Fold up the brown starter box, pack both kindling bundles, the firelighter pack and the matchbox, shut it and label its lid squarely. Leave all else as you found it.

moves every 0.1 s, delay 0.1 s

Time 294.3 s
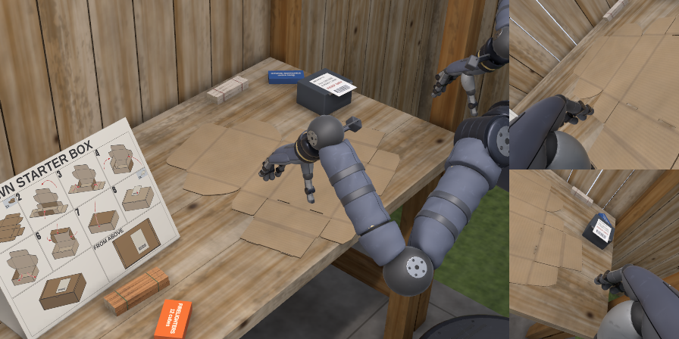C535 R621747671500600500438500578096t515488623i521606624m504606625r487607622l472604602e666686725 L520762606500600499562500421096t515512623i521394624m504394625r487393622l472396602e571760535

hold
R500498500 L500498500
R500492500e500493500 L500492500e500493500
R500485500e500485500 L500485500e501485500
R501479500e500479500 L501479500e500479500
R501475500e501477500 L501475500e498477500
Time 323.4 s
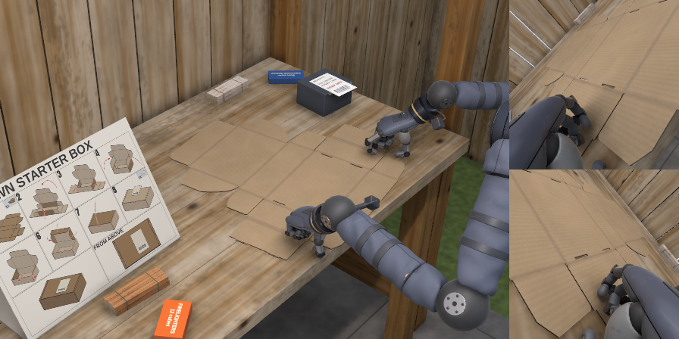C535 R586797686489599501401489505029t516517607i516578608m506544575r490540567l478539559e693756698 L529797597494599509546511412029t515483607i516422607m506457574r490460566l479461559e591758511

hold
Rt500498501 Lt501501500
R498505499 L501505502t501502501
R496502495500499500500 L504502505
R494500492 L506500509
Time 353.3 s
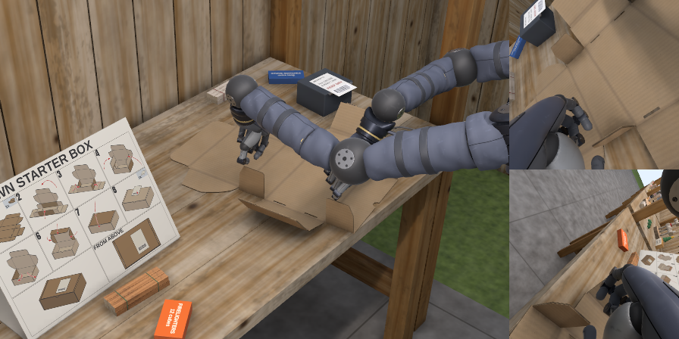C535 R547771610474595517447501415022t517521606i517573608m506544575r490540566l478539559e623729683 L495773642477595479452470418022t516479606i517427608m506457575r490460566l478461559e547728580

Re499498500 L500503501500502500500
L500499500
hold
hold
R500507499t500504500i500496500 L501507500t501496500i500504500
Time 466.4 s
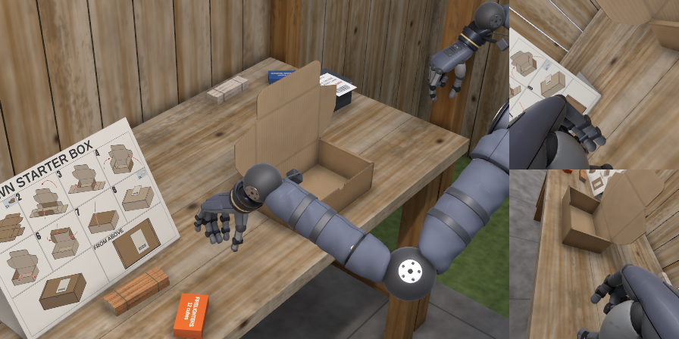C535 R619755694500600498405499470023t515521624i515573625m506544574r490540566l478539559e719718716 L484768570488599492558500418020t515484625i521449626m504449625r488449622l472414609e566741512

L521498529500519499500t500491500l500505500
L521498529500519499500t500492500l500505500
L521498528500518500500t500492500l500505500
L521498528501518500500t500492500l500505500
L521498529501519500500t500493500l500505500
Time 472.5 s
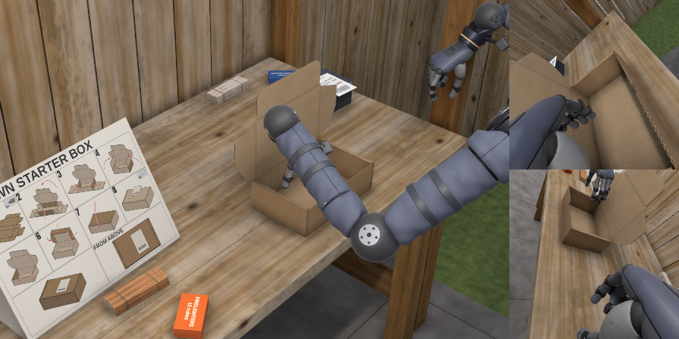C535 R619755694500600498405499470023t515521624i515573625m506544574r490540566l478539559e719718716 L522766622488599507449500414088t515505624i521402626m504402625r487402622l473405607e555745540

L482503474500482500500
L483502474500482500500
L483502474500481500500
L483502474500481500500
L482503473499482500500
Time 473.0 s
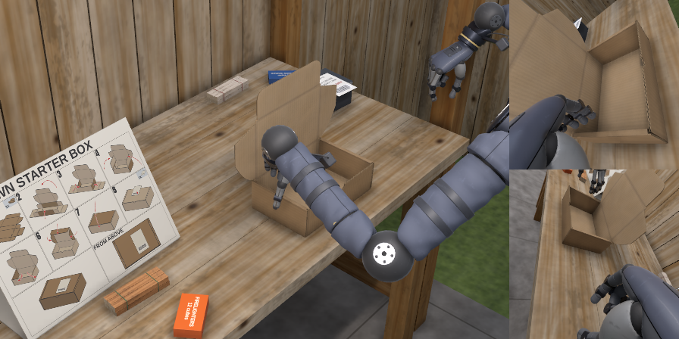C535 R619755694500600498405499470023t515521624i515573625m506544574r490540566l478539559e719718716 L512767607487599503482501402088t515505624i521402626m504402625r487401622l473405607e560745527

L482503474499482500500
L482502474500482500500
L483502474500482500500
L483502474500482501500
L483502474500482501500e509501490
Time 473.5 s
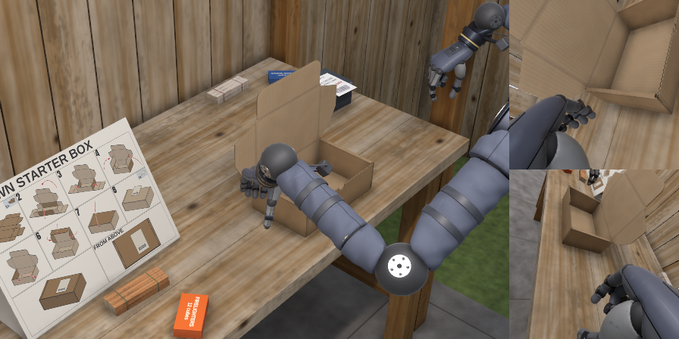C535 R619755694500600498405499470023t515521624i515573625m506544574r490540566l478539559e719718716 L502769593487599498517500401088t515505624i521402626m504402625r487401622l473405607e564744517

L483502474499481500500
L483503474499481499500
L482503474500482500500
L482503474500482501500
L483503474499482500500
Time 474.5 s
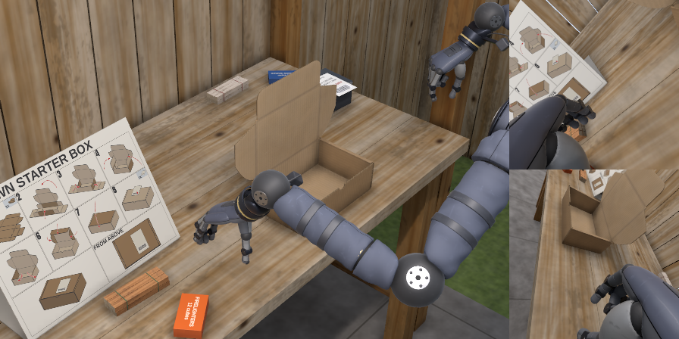C535 R619755694500600498405499470023t515521624i515573625m506544574r490540566l478539559e719718716 L483771564492599490577500436088t515505624i521402626m504402625r487401622l473405607e569743510

L483502474499482500500
L483502474499482500500
L482503474500482500500
L482502474500482501500
L482502474499482501500
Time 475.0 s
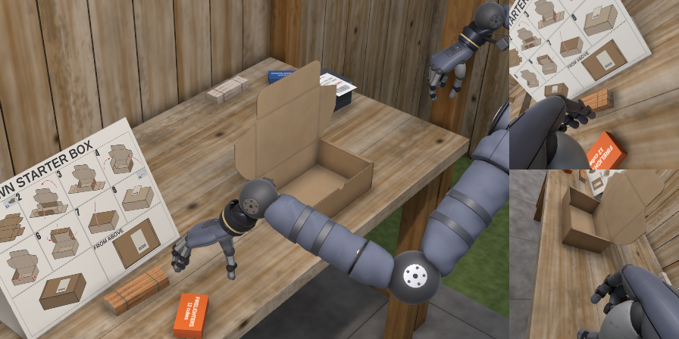C535 R619755694500600498405499470023t515521624i515573625m506544574r490540566l478539559e719718716 L473773549496599487594499467088t515505624i521402626m504402625r487401622l473405607e567743512

L484502476499483500500
L491502486500489500500
L497501496
hold
hold
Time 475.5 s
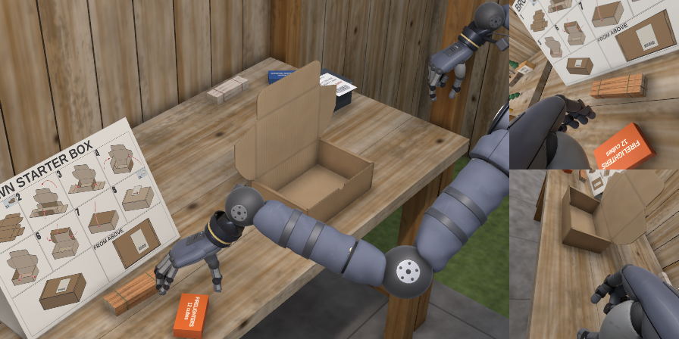C535 R619755694500600498405499470023t515521624i515573625m506544574r490540566l478539559e719718716 L467774539499599487599500490088t515505624i521402626m504402625r487401622l473405607e565742515

L500512499t500494500i500503500m500504500r500504500l500505502
L499525499i500504500m500505500r500505500l500506502
L499530499t500494500i500504500m500505500r500505500l500506502
L499527498t500494500i500504500m500505500r500505500l499504500
L499522499t500494500i500504500m500505500r500505500l499501499
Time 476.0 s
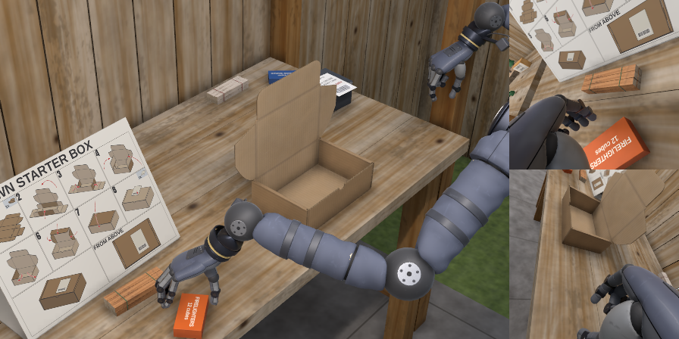C535 R619755694500600498405499470023t515521624i515573625m506544574r490540566l478539559e719718716 L467782539499599487599500490077t515499624i521406626m504407625r487406622l473413610e566745516

L500517500t500494500i500504500m500505500r500505500l499499499
L500514500t500495500i500504500m500505500r500505500l499498498
L500512500t500495500i500504500m500505500r500505500l499497498
L500507500t500495500i500504500m500505500r500505500
Lt500495500i500504500m500505500r500505500l500502499
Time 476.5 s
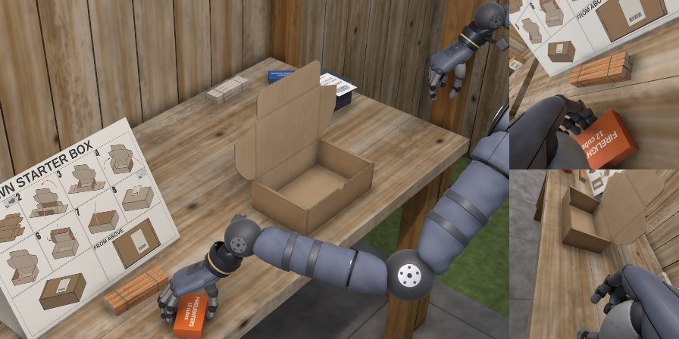C535 R619755694500600498405499470023t515521624i515573625m506544574r490540566l478539559e719718716 L466792539499599487599500490061t515490624i521413626m504415625r487414622l473415609e567747518

Lt500496500i500504500m500505500r500505500l500505500
Lt500501500i500504500m500505500r500505500l500506500
Li500504500m499500500r500505500l500506500
Li500505500m500499500r501500500l500506500
Li500505500r500499500l500506500
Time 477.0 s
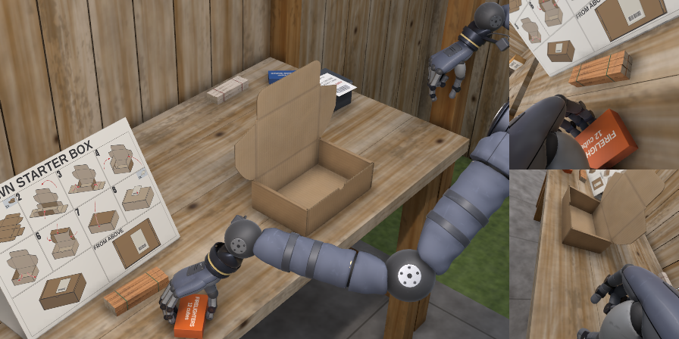C535 R619755694500600498405499470023t515521624i515573625m506544574r490540566l478539559e719718716 L466792539499599486599500490056t515489624i521419626m504419626r487421622l472422609e567748518

Li500505500l500506500
L500498500t500495500i500501500m500502500r500501500l500498500
L500492500t500489499i500503499m500503499
L500484500t501484499i500505499m500504499
L500471500i500507499r500502500
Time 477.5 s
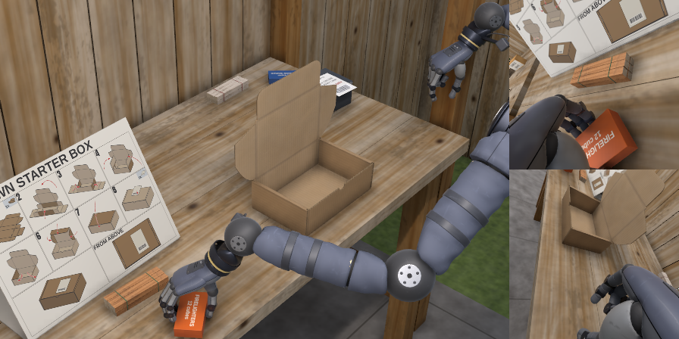C535 R619755694500600498405499470023t515521624i515573625m506544574r490540566l478539559e719718716 L466790539499599486599500490053t515488624i521420625m504420625r488420622l472424609e567747518

L501461501500501500500i500509499m500504500l500501500
L505459507500505500500m500505500
L510463514500510500500
L514475521500514499500m500504499r500502500
L517487525500517499500
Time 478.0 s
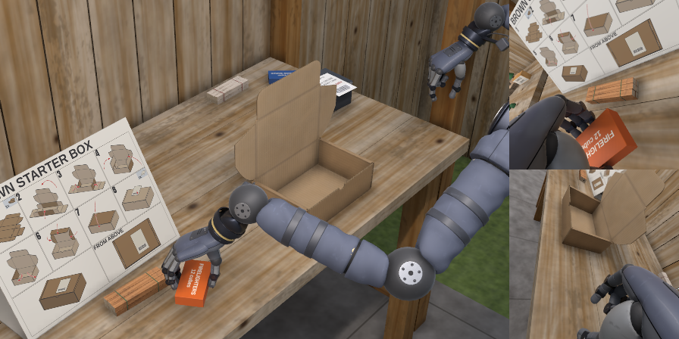C535 R619755694500600498405499470023t515521624i515573625m506544574r490540566l478539559e719718716 L469771543497599486598501479051t516487624i521421625m504421626r488421622l472424609e566742514

L518494526500518500500
L518497525500518500500
L518498526501518500500
L518498526501518500500
L517498526500518500500
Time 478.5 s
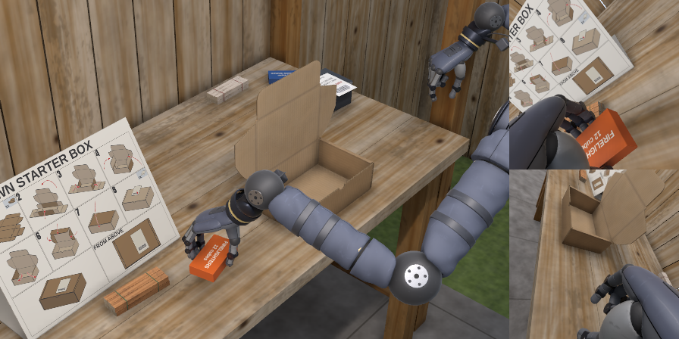C535 R619755694500600498405499470023t515521624i515573625m506544574r490540566l478539559e719718716 L479768557493599488585500448051t516487624i521421625m504421625r488421622l472424609e568742511

L517498526500518500500
L518498526501518500500
L518498526500518500500
L518498525500518499500
L517497525500518499500t499486498r500503499
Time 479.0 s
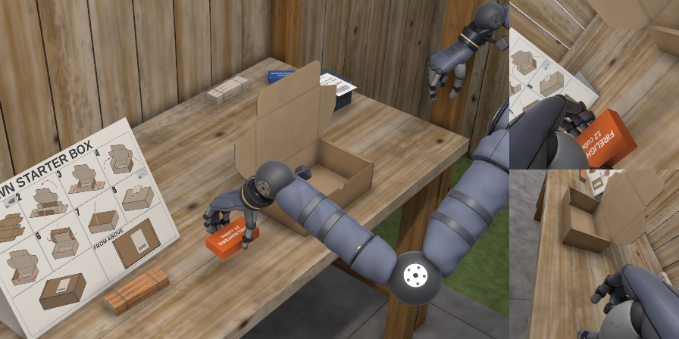C535 R619755694500600498405499470023t515521624i515573625m506544574r490540566l478539559e719718716 L488768572489599491562500422051t516487624i521421625m504421625r488421622l472424609e568742511

L517498526501518500500
L518498526501518500500
L518498526500518500500e495504510
L518498526500518500500
L517498526501518500500
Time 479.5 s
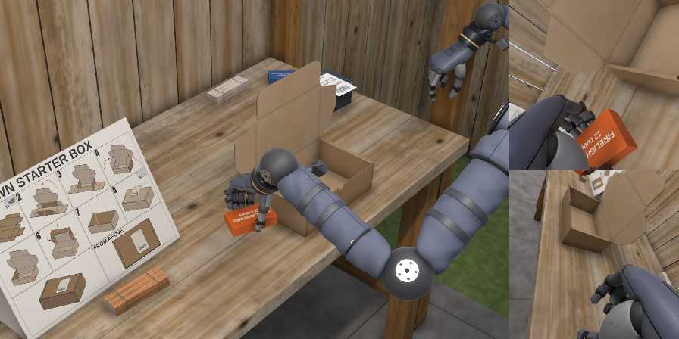C535 R619755694500600498405499470023t515521624i515573625m506544574r490540566l478539559e719718716 L498767586487599495532500405051t515487624i521421625m504421625r488421621l472424609e566743514

L517498526500518500500
L517498526500518500500
L518498525500518500500
L518498525501518500500
L517498526501518500500
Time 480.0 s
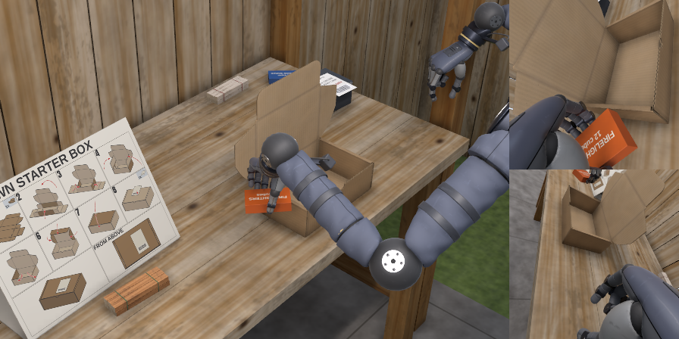C535 R619755694500600498405499470023t515521624i515573625m506544574r490540566l478539559e719718716 L508766600486599500497500400051t515487624i521421625m504421625r488421621l472424609e561743521

L517498526500518499500
L518498526500518499500
L517498526500518500500
L517498526500518500500
L518497526500517500500
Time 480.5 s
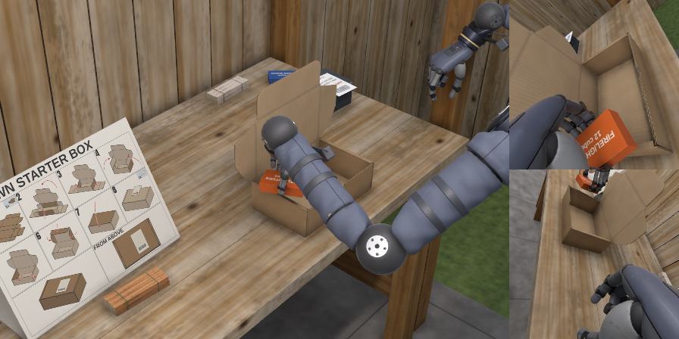C535 R619755694500600498405499470023t515521624i515573625m506544574r490540566l478539559e719718716 L517765615487599505464500407051t515487624i521421625m504421625r488421621l472424609e557744532

L518498525501517500500
L517502525501518500500
L516507524500517500500
L512519518500512500500
L507530510500507500500
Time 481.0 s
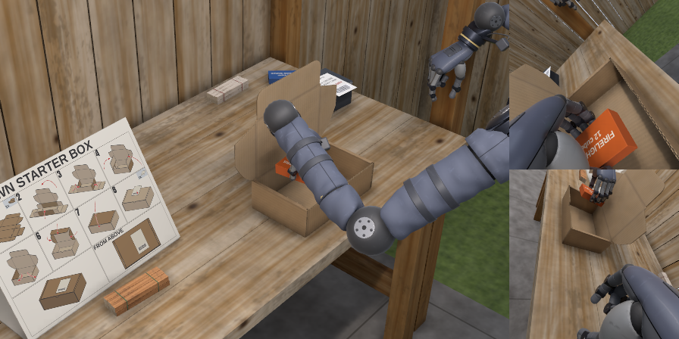C535 R619755694500600498405499470023t515521624i515573625m506544574r490540566l478539559e719718716 L526767629490599509436500423051t515487624i521421625m504421625r488421621l472424609e554744546

L503534503
L501534500
L500533499
L500530500
L500522500
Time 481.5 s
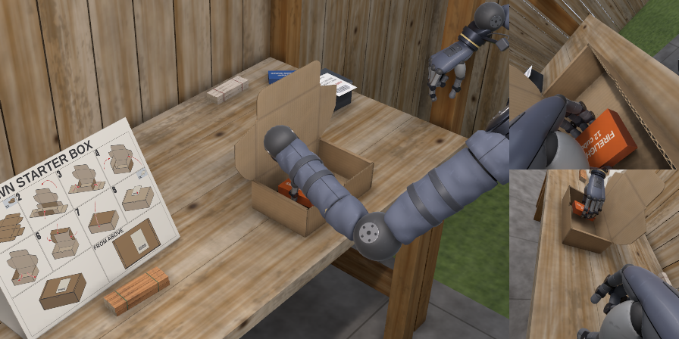C535 R619755694500600498405499470023t515521624i515573625m506544574r490540566l478539559e719718716 L527786630490599509433500426051t515487624i521421625m504421625r488421621l472424609e558749548

L500514500
L500506500
hold
hold
R490500487500507500500 L500497500t500490499i499506500m500502500r500501500
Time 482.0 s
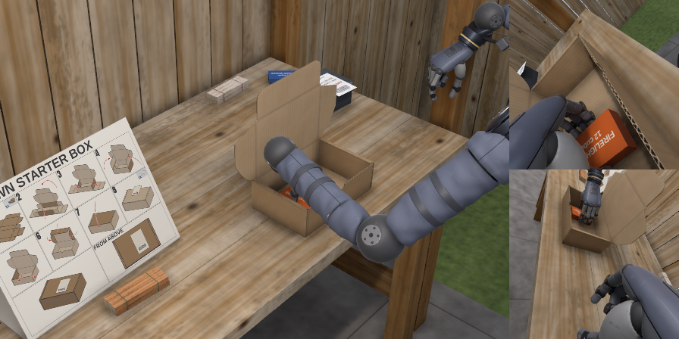C535 R619755694500600498405499470023t515521624i515573625m506544574r490540566l478539559e719718716 L527791630490599509433500426051t515487624i521421625m504421625r488421621l472424609e559751548

R479500473500513499500 L500493500t500496500i500502500m500501500
R474499468500515500500 L499484499t500501500i500499500m500499500r500499500l500499500
R474498468501515500500 L499474499t500502500i500498500m500498500r500498500l500497500
R475498468501515500500 L500463500t500503500i500497500m500496500r500496500l500496500
R475498468501516500500 L501456499t500504500i500496500m500495500r500495500l500495500
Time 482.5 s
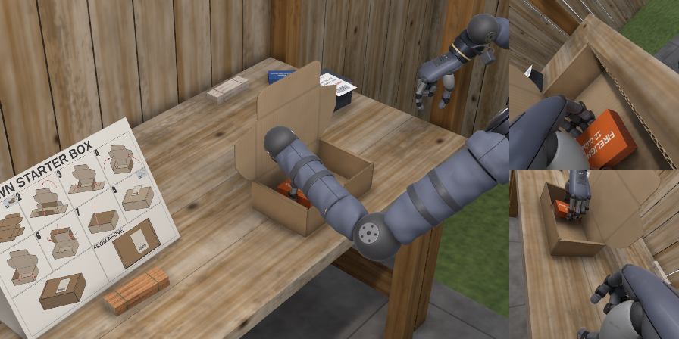C535 R608755680500600499400500493023t515521624i515573625m506544574r490540566l478539559e703731716 L527782630490599509433500426055t515489624i521419626m504419625r487420621l472423609e558749548

R475499469500516500500 L504456490500496499500t500507500i500492500m500492500r500491500l500487499
R475498469500515500500 L508462480499491498500
R475498468501515500500 L512475470499486497500t500503500e507501470
R476498467501515500500 L515486463499483497500l501498500
R476499468501515500500 L516492460499482496500
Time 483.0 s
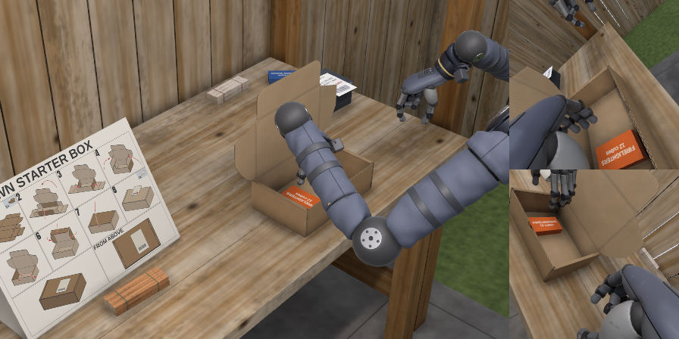C535 R594754663500600499403500523023t515521624i515573625m506544574r490540566l478539559e672744708 L531763620491599507446501416070t515496624i521411626m504411625r487411621l472409608e556746539

R477499471501514500500 L517492460499482496500
R486499482500509500500 L517492461498482496500
R496500494 L516492461498482496500
R501500501500500500500 L517492461499482496500e527492457
L517492461499482497500e531494461
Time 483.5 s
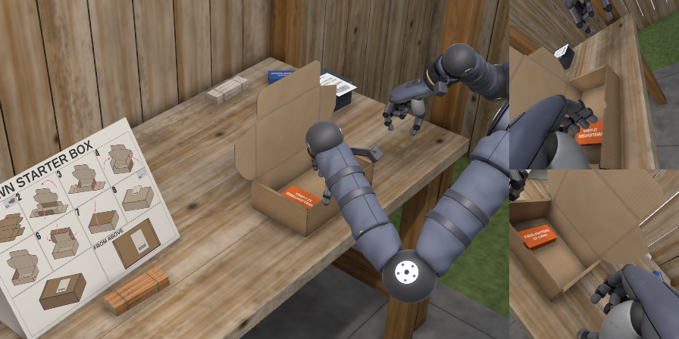C535 R586754653500600500408500539023t515521624i515573625m506544574r490540566l478539559e653748697 L540759598496600503478502403070t515496624i521411626m504411625r487410621l473409609e567744514

L516492460498482497500e534497467
L514493462498483496500
L509497477498489497500
L503499493
hold
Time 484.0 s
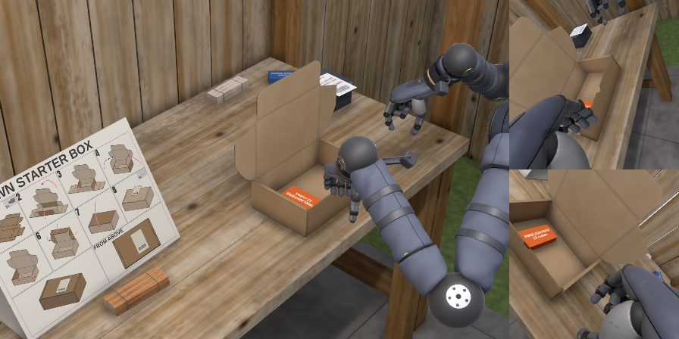C535 R586753653500600500408500538023t515521624i515573625m506544574r490540566l478539559e653747697 L548755581500600500505500400070t515496624i521411626m504411625r487410621l473409609e583743498

hold
L500501500
hold
R501499499
R501499500 L501501500
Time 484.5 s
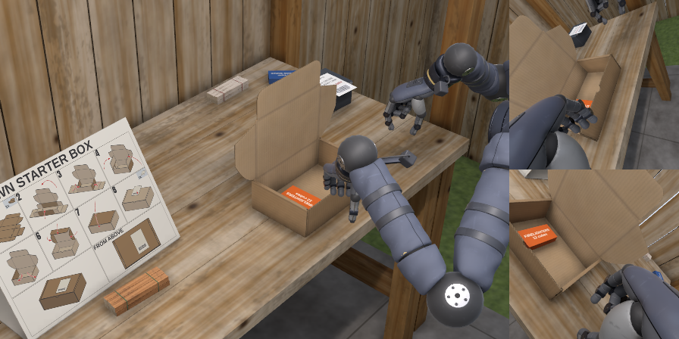C535 R586754653500600500408500538023t515521624i515573625m506544574r490540566l478539559e653748697 L548755581500600500505500400070t515496624i521411626m504411625r487410621l473409609e583743498

hold
R501500500
hold
hold
Rt500499500i500502501m500500501
Rt500492501i501510502m499501511r500500503l501499501
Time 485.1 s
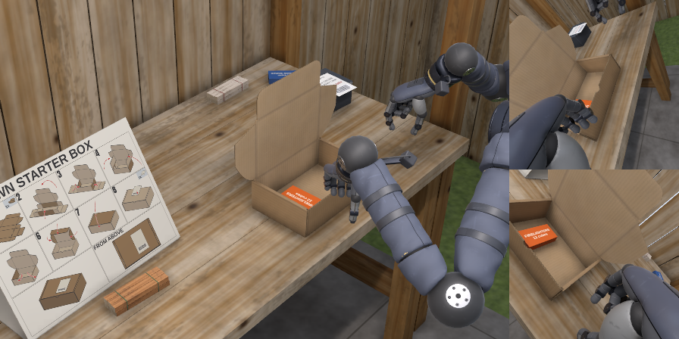C535 R587753653500600500408500538023t515521624i515573625m506544574r490540566l478539559e653748697 L548756581500600500505500400070t515496624i521411626m504411625r487410621l473409609e583743498

Rt500481502i502520502m498509532r499502527l502497513
Rt500473500i503527499m497537547r496527551l499509538
Rt500475497i504522497m498559538r497554552l493541547
Ri504513497m499553519r497563529l491565529
Rm501530503r501537507
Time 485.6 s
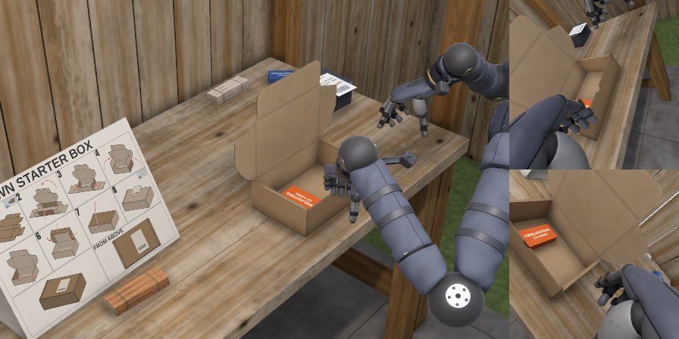C535 R587753653500600500408500538087t515493624i519602625m503587625r487575622l475560606e653748697 L548756581500600500505500400070t515496624i521411626m504411625r487410621l473409609e583743498

Rm501511500r501518498l499526495
Rm500503500r501508498l501509496
R500499500l500505497
R497498503501499499500l500504498
R492496508502498498500e495489507
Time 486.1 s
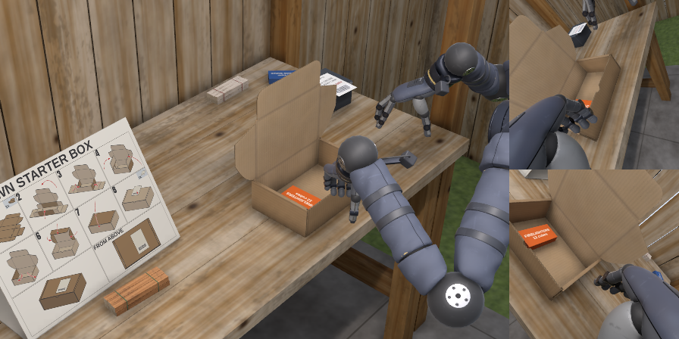C535 R587753653500600500408500538096t515488623i521603625m504606626r488606622l472602603e653748697 L548756581500600500505500400070t515496624i521411626m504411625r487410621l473409609e583743498

R486493513503496497500e492481512
R481488519504495496500e489475515
R478482524504494496500e488469517
R475475528503494496500e488462519
R474467532502494496500e489456519
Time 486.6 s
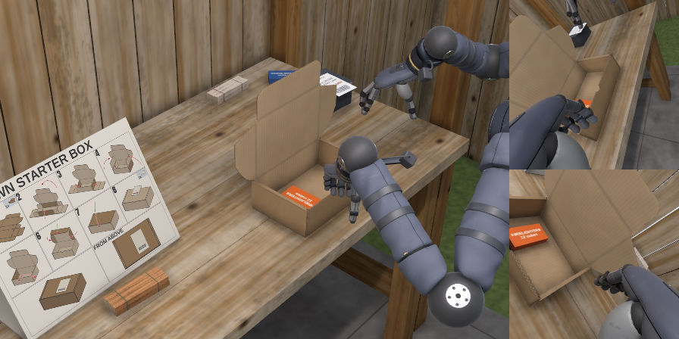C535 R577747663507600507405505530096t515488623i521604625m504606626r488607621l472605602e648736703 L548756581500600500505500400070t515496624i521411626m504411625r487410621l473409609e584743498

R474458533501494497500e491452519
R476451532499495499500e494449517
R479446530498495501500e497450514
R482441528497495503500e501451512
R486444525496496504500e503455509
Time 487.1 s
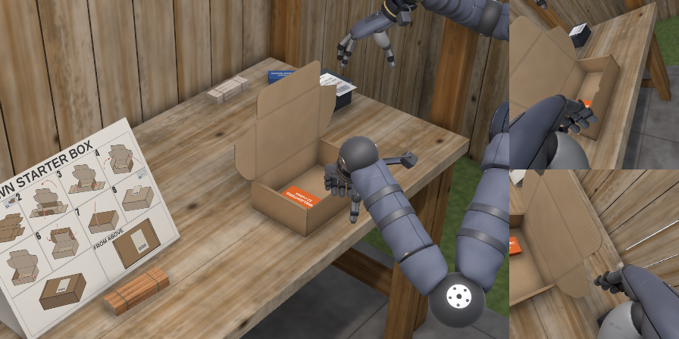C535 R565722679509599508402507520096t515488623i521604625m504606626r488607621l472605602e644710712 L548756581500600500504500400070t515496624i521411626m504411625r487410621l473409609e584743498

R498500502500500500500
hold
hold
hold
hold
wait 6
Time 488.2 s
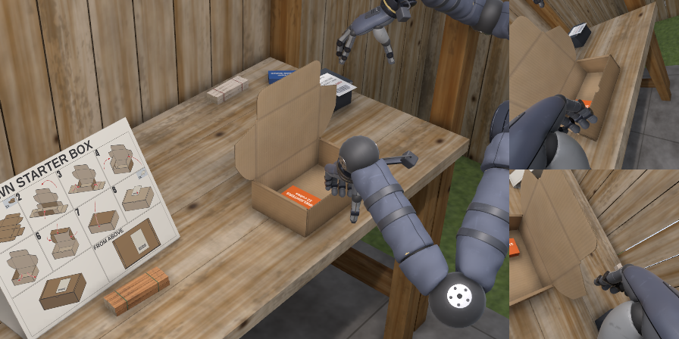C535 R565722679509599507402507520096t515488623i521604625m504606626r488607621l472605602e643709713 L548755581500600500505500400070t515496624i521411626m504411625r487410621l473409609e584743498

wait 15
Re495515493
Re489530484
R498501502
hold
hold
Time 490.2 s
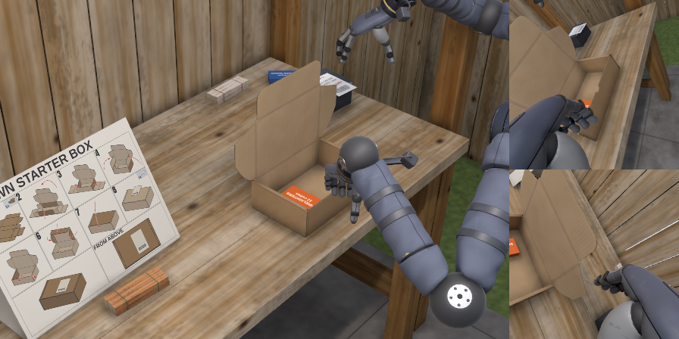C535 R565722679509599507402507520096t515488623i521604625m504606626r488607621l472605602e643709712 L548756581500600500505500400070t515496624i521411626m504411625r487410621l473409609e584743498

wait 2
B499500500
B491500500
B477500500
B468500499
B469500499
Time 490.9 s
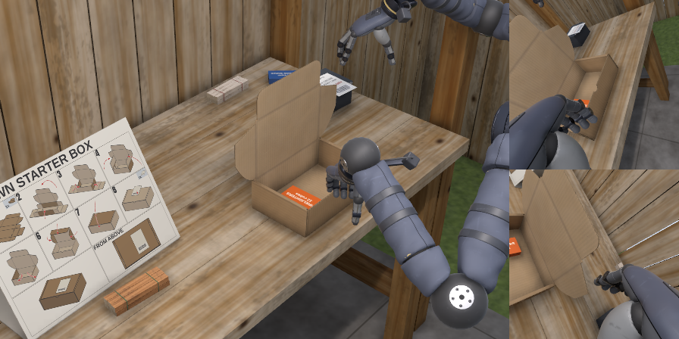C535 R567723678510599507402508520096t515488623i521604625m504606626r488607621l472605602e647709710 L550756580501600499505499400070t515496624i521411626m504411625r487410621l473409609e587743495

B482500500
hold
R492506507
hold
hold
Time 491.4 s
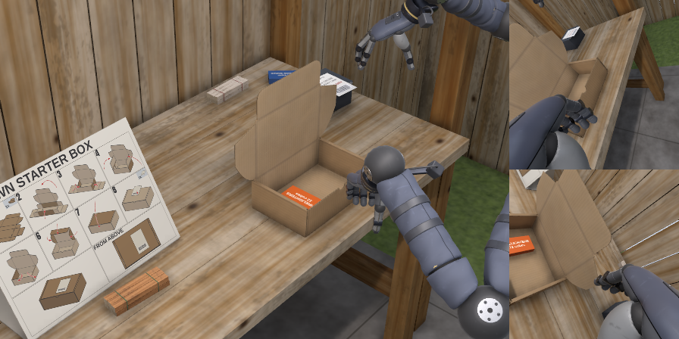C535 R575722672509599507402508520096t515488623i521604625m504606626r488607621l472605602e653709705 L558756574500600500505500400070t515496624i521411626m504411625r487410621l473409609e594743490

hold
hold
hold
hold
hold
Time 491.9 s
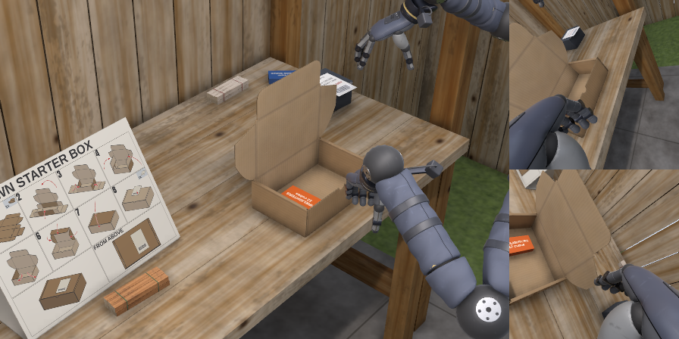C535 R575722672509599508402507520096t515488623i521604625m504606626r488607621l472605602e653709705 L558756573500600500504500400070t515496624i521411626m504411625r487410621l473409609e594743490

hold
R500485504499499501500t500511502i500493501m500493500r500492500l500495503
R498472511498498503500i500488501m500488500r500487500l501491505
R497467514497498503500t500510501i500490500r500488500
R497467513497498503500t500506500m500496499r500495500
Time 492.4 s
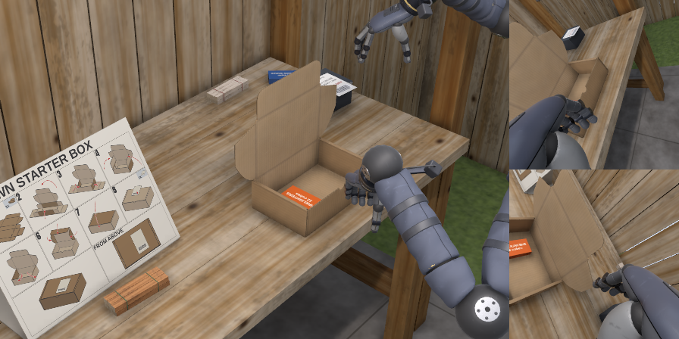C535 R574716674507600506402506519088t515496624i521597627m504600626r488600621l472600605e653706705 L558756574500600500504500400070t515496624i521411626m504411625r487410621l473409609e594743490

R497466512498497503500t500504500i500501499m500496500r500496500l500497501
R497467511498497503500t500504501i500501500m500498500l500497501
R497467512497498503500t500511501i500496500m500496500
R498469512498498503500t500503500i500499500m501500500
R499481507499499502500t500507500i500497500m500499500
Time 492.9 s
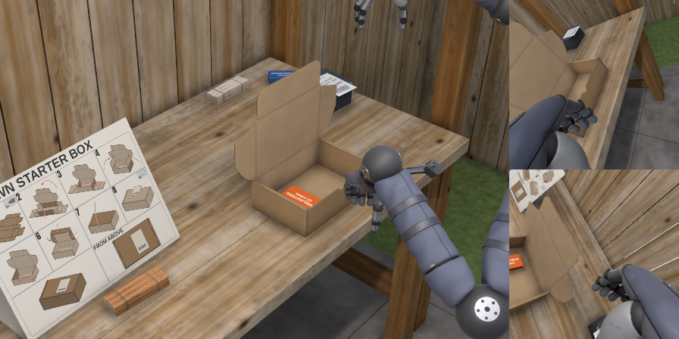C535 R572698681502600501401501514073t515504625i521592626m504593625r488592621l473593607e653698706 L558756574500600500504500400070t515496624i521411626m504411625r487410621l473409609e594743490

R500494502t500495499i500501500m500499500
hold
hold
Rt500497500
hold
